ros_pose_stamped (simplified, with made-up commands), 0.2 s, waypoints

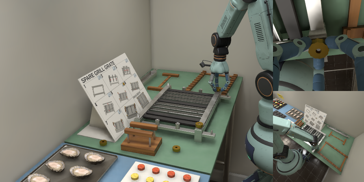R 154 -288 80, 0 0 -100, -81 -59 0, 24, tips 0 -20 146, 18 9 146, -17 10 147. Base. Camera 328 1188 664, 16 -91 -38, -99 -15 -4
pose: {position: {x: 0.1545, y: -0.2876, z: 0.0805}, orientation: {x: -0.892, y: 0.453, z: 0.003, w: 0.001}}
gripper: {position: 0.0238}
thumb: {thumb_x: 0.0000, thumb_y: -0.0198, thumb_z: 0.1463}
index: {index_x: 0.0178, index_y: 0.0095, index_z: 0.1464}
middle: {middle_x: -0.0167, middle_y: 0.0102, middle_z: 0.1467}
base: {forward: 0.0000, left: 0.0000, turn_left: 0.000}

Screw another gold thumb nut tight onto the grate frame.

pose: {position: {x: 0.1545, y: -0.2876, z: 0.0815}, orientation: {x: -0.758, y: 0.652, z: 0.002, w: 0.002}}
gripper: {position: 0.0090}
thumb: {thumb_x: 0.0000, thumb_y: -0.0065, thumb_z: 0.1404}
index: {index_x: 0.0000, index_y: 0.0006, index_z: 0.1369}
middle: {middle_x: -0.0006, middle_y: -0.0027, middle_z: 0.1366}
base: {forward: -0.0001, left: -0.0001, turn_left: 0.000}
